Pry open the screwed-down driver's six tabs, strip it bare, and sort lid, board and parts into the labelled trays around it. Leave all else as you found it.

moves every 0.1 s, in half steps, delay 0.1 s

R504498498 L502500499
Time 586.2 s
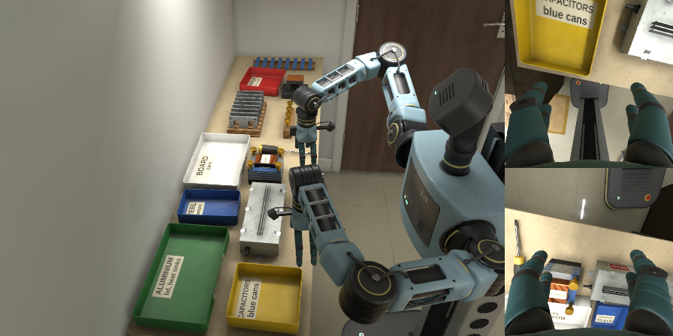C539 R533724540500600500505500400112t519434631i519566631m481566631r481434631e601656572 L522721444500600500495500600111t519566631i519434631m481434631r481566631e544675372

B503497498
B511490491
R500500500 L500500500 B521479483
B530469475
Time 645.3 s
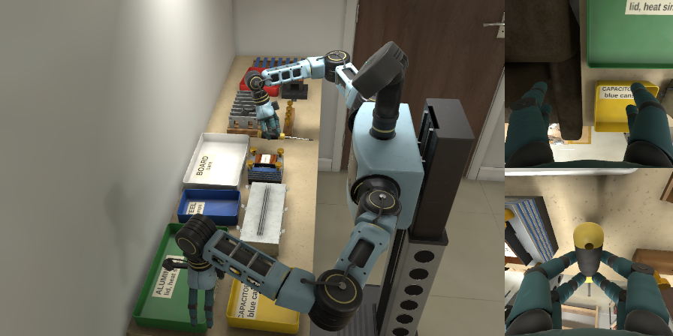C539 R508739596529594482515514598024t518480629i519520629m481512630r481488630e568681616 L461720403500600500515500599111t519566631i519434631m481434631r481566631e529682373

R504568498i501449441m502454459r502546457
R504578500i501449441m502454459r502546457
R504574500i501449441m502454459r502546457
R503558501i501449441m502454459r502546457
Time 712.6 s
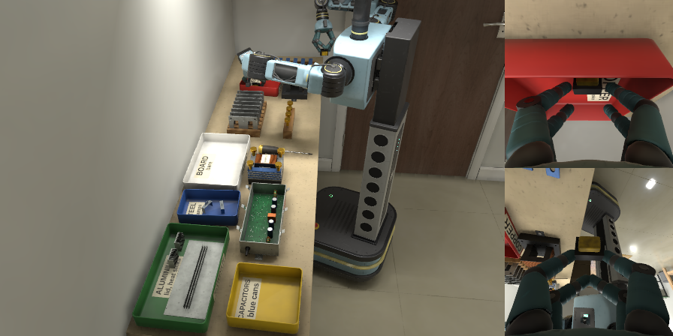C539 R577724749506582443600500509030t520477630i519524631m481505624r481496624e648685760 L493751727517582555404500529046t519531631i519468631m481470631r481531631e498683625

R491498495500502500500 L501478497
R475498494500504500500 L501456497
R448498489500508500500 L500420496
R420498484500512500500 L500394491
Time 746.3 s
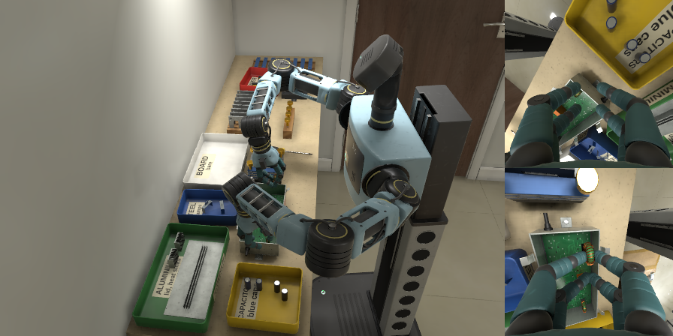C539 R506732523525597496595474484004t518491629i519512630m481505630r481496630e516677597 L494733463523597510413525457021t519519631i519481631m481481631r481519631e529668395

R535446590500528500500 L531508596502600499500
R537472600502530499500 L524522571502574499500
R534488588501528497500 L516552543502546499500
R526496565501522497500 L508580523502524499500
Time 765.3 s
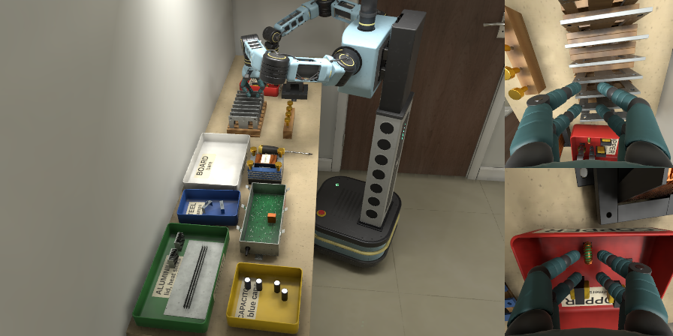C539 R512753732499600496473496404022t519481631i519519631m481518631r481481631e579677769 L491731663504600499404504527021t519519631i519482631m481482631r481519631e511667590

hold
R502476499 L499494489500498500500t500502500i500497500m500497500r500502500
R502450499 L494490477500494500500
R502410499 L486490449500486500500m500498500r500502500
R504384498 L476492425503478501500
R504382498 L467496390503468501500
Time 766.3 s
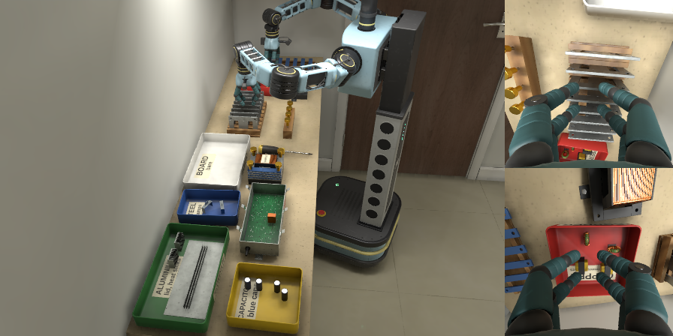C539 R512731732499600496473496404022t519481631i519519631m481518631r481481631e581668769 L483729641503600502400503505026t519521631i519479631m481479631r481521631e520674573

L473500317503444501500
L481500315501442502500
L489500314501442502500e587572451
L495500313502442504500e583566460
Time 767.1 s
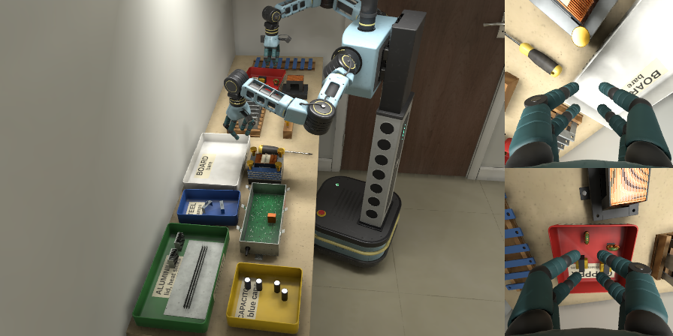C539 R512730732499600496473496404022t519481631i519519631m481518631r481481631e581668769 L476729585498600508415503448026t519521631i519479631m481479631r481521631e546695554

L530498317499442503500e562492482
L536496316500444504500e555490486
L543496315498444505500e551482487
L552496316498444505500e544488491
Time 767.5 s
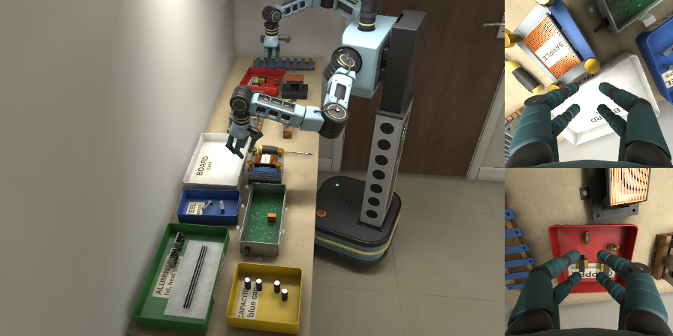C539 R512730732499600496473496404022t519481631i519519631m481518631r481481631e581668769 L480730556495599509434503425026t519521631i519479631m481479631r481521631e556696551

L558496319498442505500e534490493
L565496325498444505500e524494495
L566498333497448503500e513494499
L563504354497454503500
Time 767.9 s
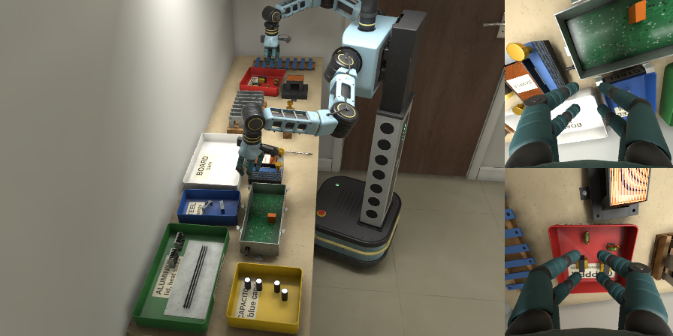C539 R512730732499600496473496404022t519481631i519519631m481518631r481481631e581668769 L487730528490599507459502409026t519521631i519479631m481479631r481521631e562695549

L557512379496462502500
L543524412496470502500
L531534439496480502500
L519530465496488502500
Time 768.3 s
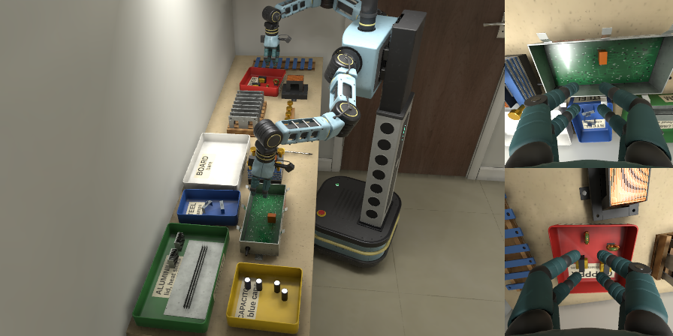C539 R512730732499600496473496404022t519481631i519519631m481518631r481481631e581668769 L495731508487599504480502402026t519521631i519479631m481479631r481521631e563693549

hold
hold
hold
hold
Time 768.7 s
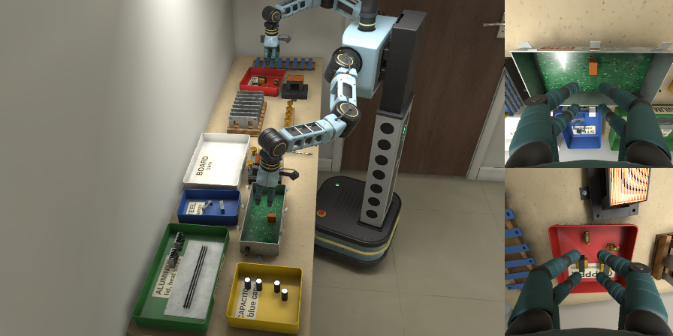C539 R512730732499600496473496404022t519481631i519519631m481518631r481481631e581668769 L497735503487599502485500401026t519521631i519479631m481479631r481521631e564694549

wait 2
L500508496
L498522492
L498548490
L499570494
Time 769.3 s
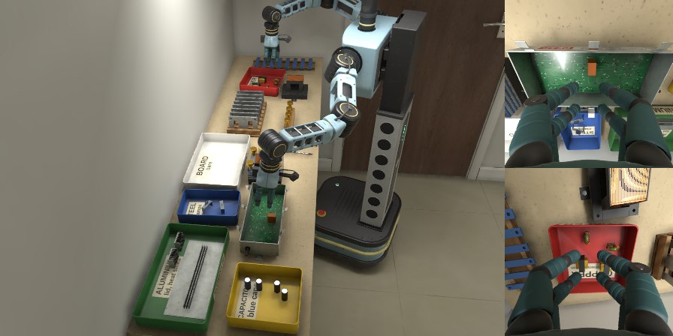C539 R512730732499600496473496404022t519481631i519519631m481518631r481481631e581668769 L497737503486599502485500401026t519521631i519479631m481479631r481521631e563694549

L500574496e495522504
L504566498e497524503
L503548501
L503534501
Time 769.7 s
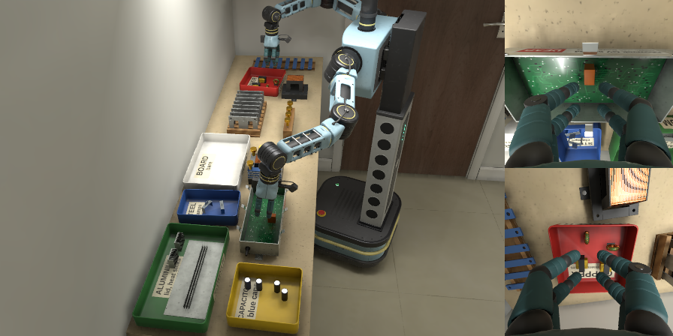C539 R512730732499600496473496404022t519481631i519519631m481518631r481481631e581668769 L496747501487599502485500401026t519521631i519479631m481479631r481521631e563697550

hold
hold
hold
Lt500496500i500504500m500505500r500495500
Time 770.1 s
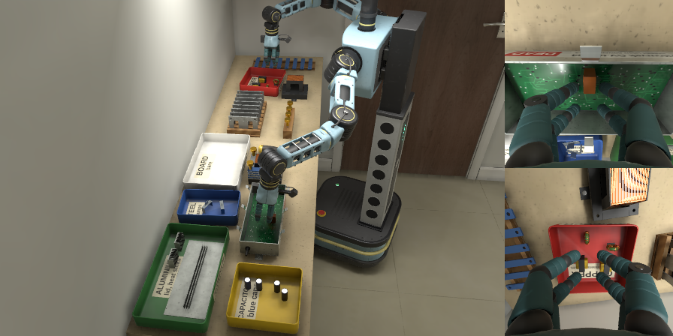C539 R512730732499600496473496404022t519481631i519519631m481518631r481481631e581668769 L496752501486599502485500401026t519521631i519479631m481479631r481521631e563698550

hold
Li500504500m500505500r500495500
Lt500496500i500504500m500505500r500495500
Li500504500m500505500r500495500
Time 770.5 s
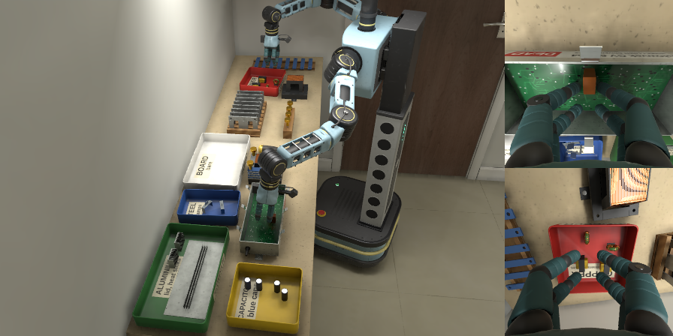C539 R512730732499600496473496404022t519481631i519519631m481518631r481481631e581668769 L496752501486599502485500401019t519518631i519482631m481483631r481517631e563698550

Lt500496500i500504500m500505500r500495500
Lt500501500i500504500m500505500r500495500
Li500499500m500505500r500495500
Lm500505500r500495500
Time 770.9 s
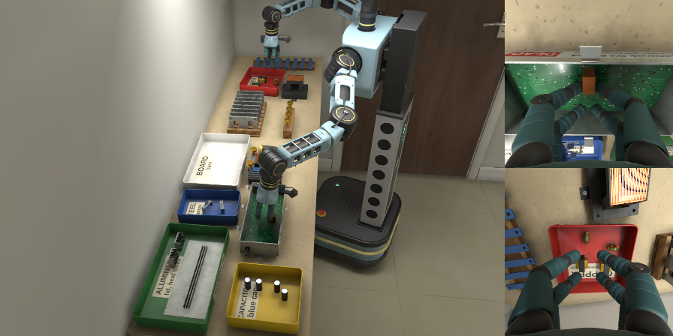C539 R512730732499600496473496404022t519481631i519519631m481518631r481481631e581668769 L496752501486599502485500401014t519515631i519485631m481489631r481511631e563698550

Lm500505500r500495500
Lt500493498i500513496m500511495r500488495
Lt500475487i500537477m500533475r500466474
Lt500498499i500504498m500506497r500494497
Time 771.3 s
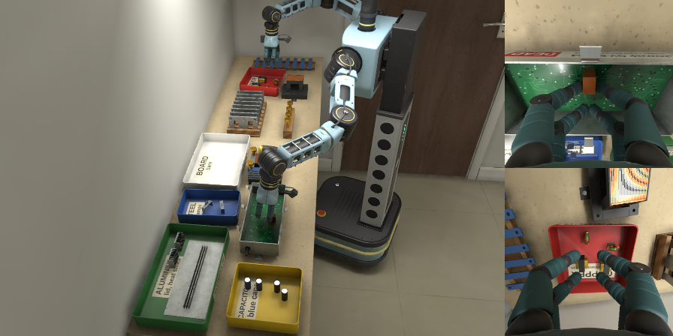C539 R512730732499600496473496404022t519481631i519519631m481518631r481481631e581668769 L496752501486599502485500401013t519515630i519486631m481494631r481506631e563698550

Lt500481491i500527484m500529481r500471480
Lt499468478i500544460m500544456r500456455
Lt499461470i500549446m500548440r500452439
Lt500463471m500547441
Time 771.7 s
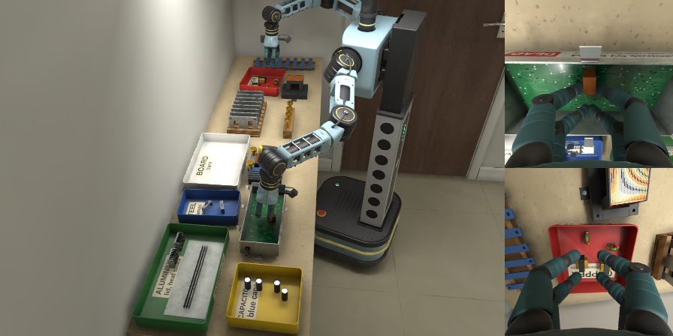C539 R512730732499600496473496404022t519481631i519519631m481518631r481481631e581668769 L496752501486599502485500401009t519513629i519488630m481496630r481505630e563698550

hold
hold
L503498501
hold
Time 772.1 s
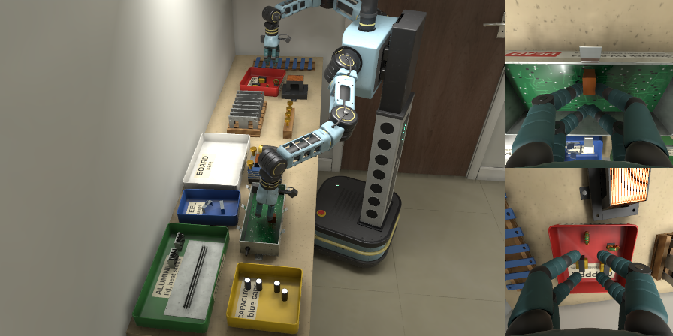C539 R512730732499600496473496404022t519481631i519519631m481518631r481481631e581668769 L496752501486599502485500401008t519512629i519488630m481496630r481505630e563698550

hold
L503492501
L503486501
L503476501
L503462501
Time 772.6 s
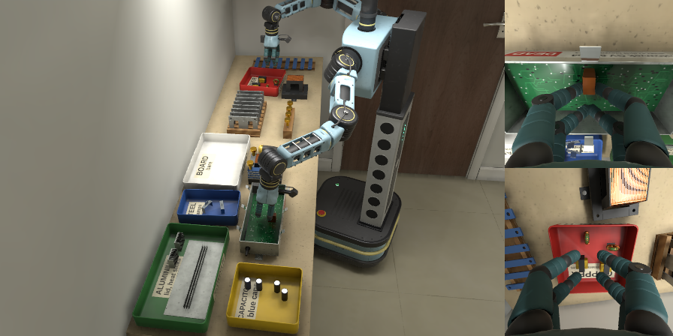C539 R512730732499600496473496404022t519481631i519519631m481518631r481481631e581668769 L496751501486599502485500401008t519512629i519488630m481496630r481505630e563698550

L503434501
L503406501
L502386504e486470498
L497382508
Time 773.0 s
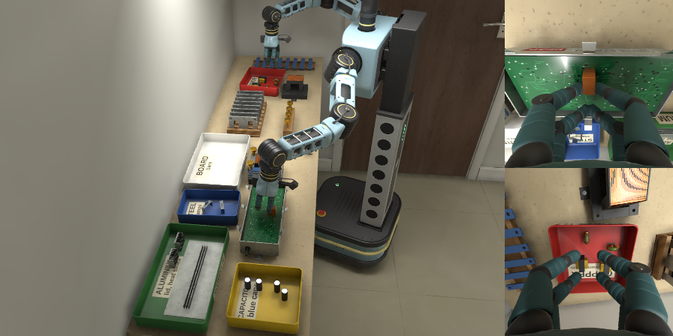C539 R512730732499600496473496404022t519481631i519519631m481518631r481481631e581668769 L496741501486599502485500401008t519512629i519488630m481496630r481505630e563695549

L483404521
L464432536
L439462559
L419480583
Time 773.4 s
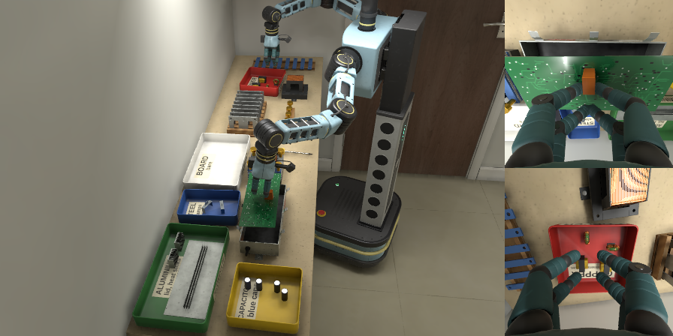C539 R512730732499600496473496404022t519481631i519519631m481518631r481481631e581668769 L493727504486599502485500401008t519512629i519488630m481496630r481505630e560691549

L404492608t499464473i500549445e460500509
L397494629
L397496644
L404496654
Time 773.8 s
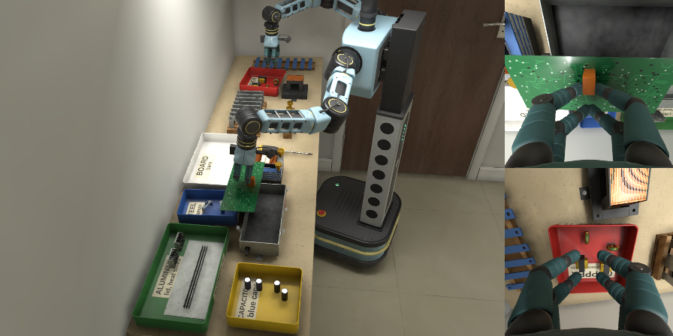C539 R512730732499600497473496404022t519481631i519519631m481518631r481481631e581668769 L478726521487599501485499401008t518512629i519488630m481496630r481505630e554690550

L414498663
L424498669503498501500
L437498674
L450504673
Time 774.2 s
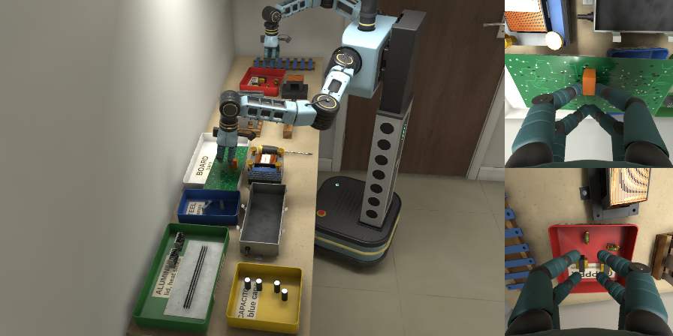C539 R512730732499600497473496404022t519481631i519519631m481518631r481481631e581668769 L465726545487599501486499401008t518512629i519488630m481496630r481505630e548688552

L464524660
L476546639
L485560606
L492562574
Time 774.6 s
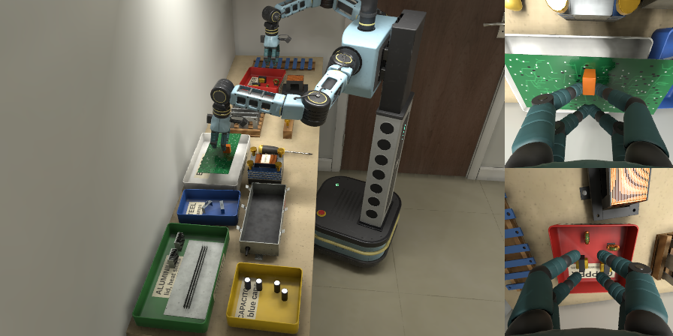C539 R512730732499600496473496404022t519481631i519519631m481518631r481481631e581668769 L458730569487599501486499401008t518512629i519488630m481496630r481505630e541686555

L500546542
hold
hold
L503500503501500502500
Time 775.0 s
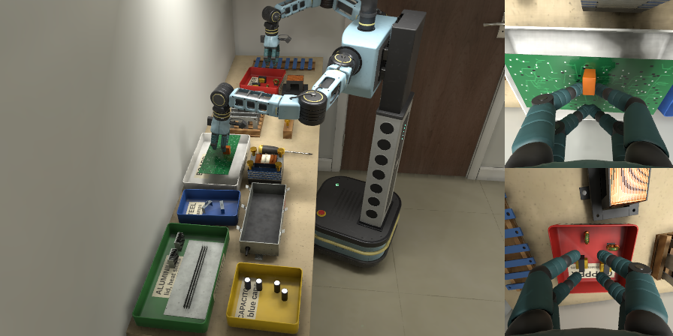C539 R512730732499600496473496404022t519481631i519519631m481518631r481481631e581668769 L458737576487599502486500401008t518512629i519488630m481496630r481505630e539686556

hold
hold
L499504503504500500500
L499516503506502499500
L499540503506502499500
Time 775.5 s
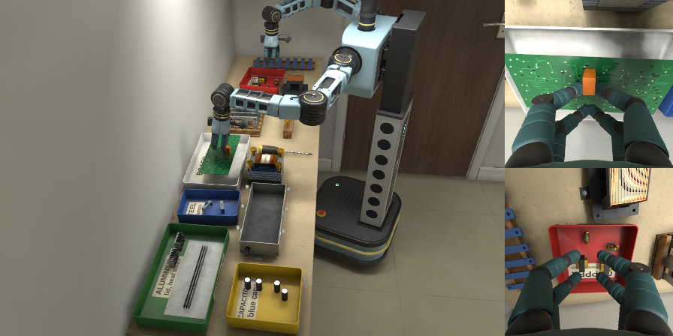C539 R512730732499600496473496404022t519481631i519519631m481518631r481481631e581668769 L458737577486599502486501401008t518512629i519488630m481496630r481505630e540686556

L499562503506502499500
L501570502
L503564501
L504548500
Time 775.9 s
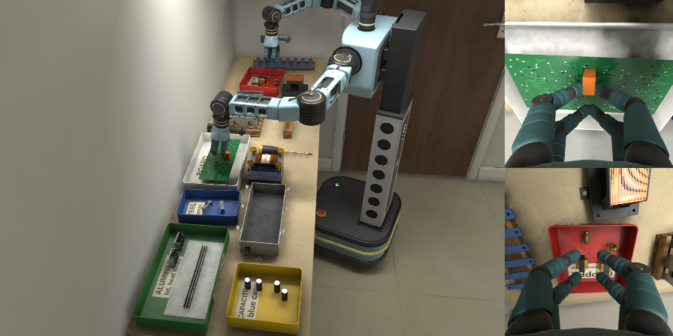C539 R512730732499600496473496404022t519481631i519519631m481518631r481481631e581668769 L457746577487599506485504401008t518512629i519488630m481496630r481505630e539686556

L504532500t501472482i499544461m500541459r500457458
L503516501t500489496i500519491m500518490r500482490
Lt500501500i500499500m500499500r500501500
Lt499503500i500497500m500497500r500503500
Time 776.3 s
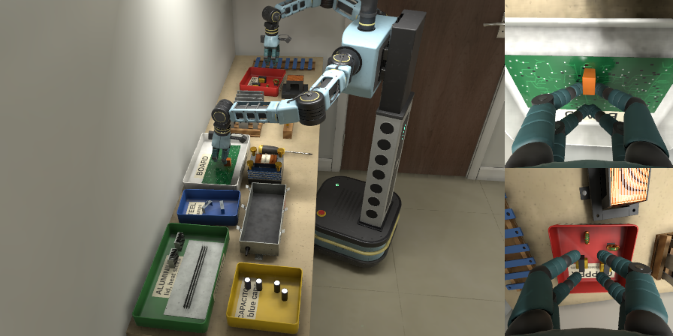C539 R512730732499600496473496404022t519481631i519519631m481518631r481481631e581668769 L457752577487599507485505401009t519513629i519488630m481496630r481505630e539687556

Lt500504500i500496500m500495500r500504500
Lt500508501i500493500m500487500r500513500
Lt500508501i500493500
Lt500503501i500497500m500490500
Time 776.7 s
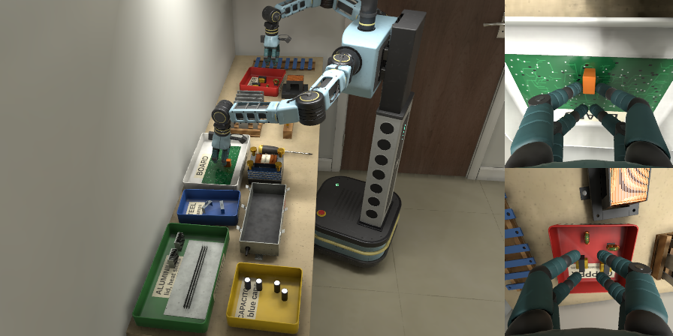C539 R512730732499600496473496404022t519481631i519519631m481518631r481481631e581668769 L457753577487599507485505401019t518518629i519483630m481489630r481511631e538687556

Lt500499501r500505500
Lm500497501
hold
hold
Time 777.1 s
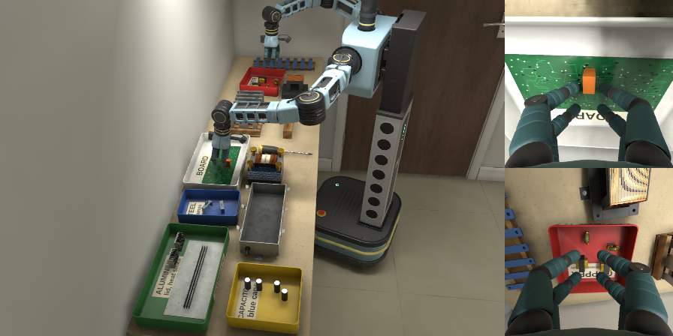C539 R512730732499600496473496404022t519481631i519519631m481518631r481481631e581668769 L457753577487599507485504401025t518521631i519479630m481479631r481521631e538687556

Li500500501
Lt500501500
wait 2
Rt500489500i500512500m500512501r500488500 L503478501
Rt500477500i500524500m500524501r500476500 L503452501t500506500i500494500m500494500r500506500
Rt500467499i500534500m500534500r500467500 L505414502t500517500i500482500m500482500r500518500
Rt500464499i500537499m500538499r500463499 L512384503t500528500i500471500m500471500r500529500
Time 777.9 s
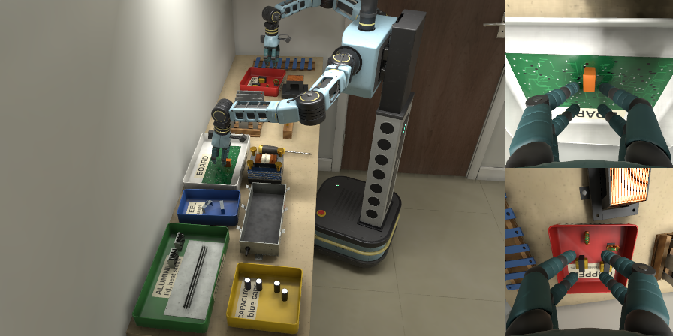C539 R512730732499600496473496404042t519470632i519529631m481528632r481471632e581668769 L457750577487599507485505401028t518523631i519478631m481478632r481522631e539686556

Ri500527499r500473499 L534364513t500535500i500464500m500464500r500536500
Rm500516499 L563360522t500528500i500470499m500470499r500530499
L592382532
L609412536e559516480
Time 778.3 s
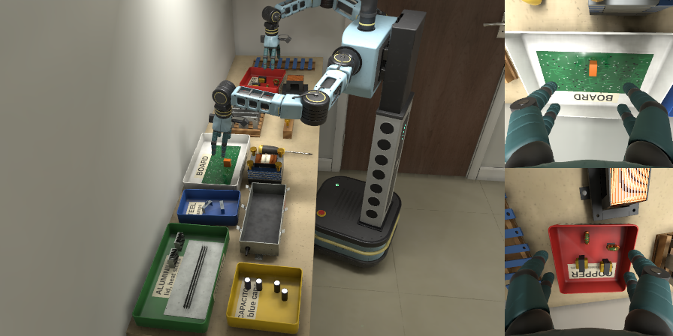C539 R512730732499600496473496404112t519435631i519564631m481564631r481436631e581668769 L461732579486599507485505401101t518560632i519443633m481443633r481557632e542686555

L599448534e553514480
L578474526e541514488
L548490518
L527496510
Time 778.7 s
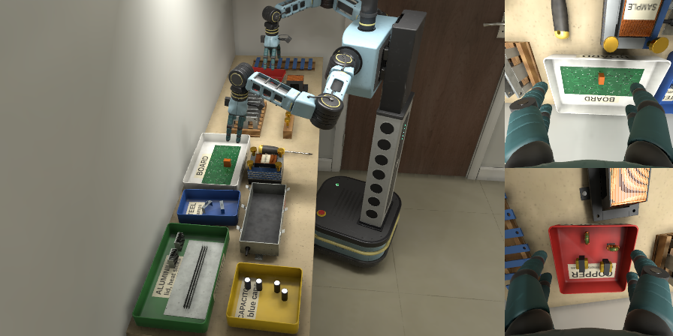C539 R513730732499600496473496404112t519434631i519566631m481566631r481434631e581668769 L475721583486599506485504401111t518566631i519435631m481434631r481565631e551688551

hold
hold
hold
hold
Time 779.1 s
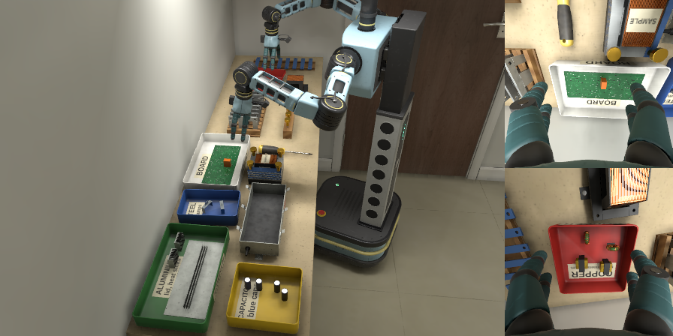C539 R512730732499600496473496404112t519434631i519566631m481566631r481434631e581668769 L478720584487599506485504401111t518566631i519435631m481434631r481566631e553688551

hold
hold
hold
R503500503
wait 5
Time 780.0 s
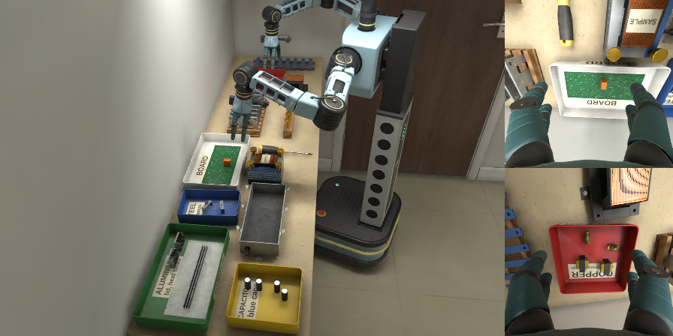C539 R513730733499600496473496404112t519434631i519566631m481566631r481434631e582668769 L478721584487599507485504401111t518566631i519435631m481434631r481566631e553688551

hold
hold
hold
hold
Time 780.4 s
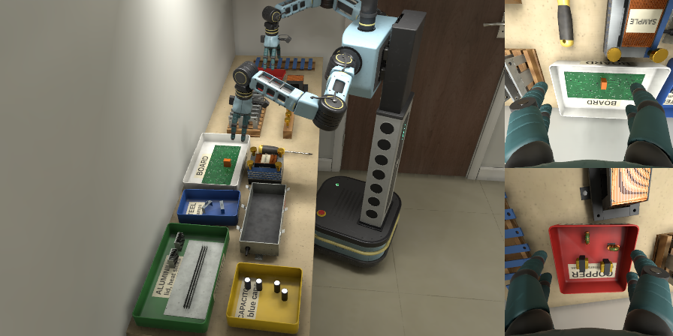C539 R513730733499600496473496404112t519434631i519566631m481566631r481434631e582668769 L478721584487599507485504401111t518566631i519435631m481434631r481566631e553688551

hold
hold
hold
hold
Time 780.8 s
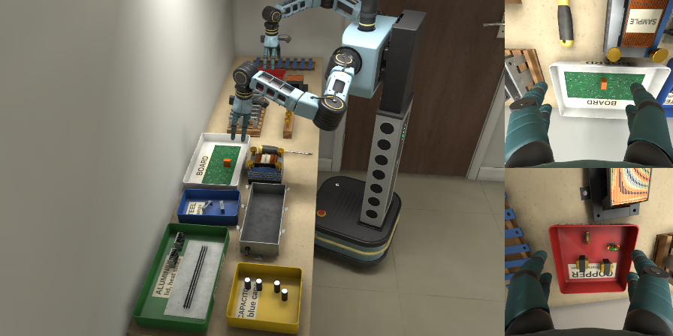C539 R513730733499600496473496404112t519434631i519566631m481566631r481434631e582668769 L478721584487599507485504401111t518566631i519435631m481434631r481566631e553688551

done
